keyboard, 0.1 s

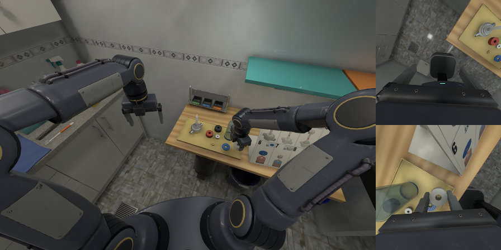R 269 606 375, 21 98 6, 25 0 -97, 44. L -169 407 364, 0 100 0, 99 0 12, 110. Base. Camera 680, 0 76 65, 100 0 0

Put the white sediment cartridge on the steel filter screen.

R> a12 r16 w7 x10
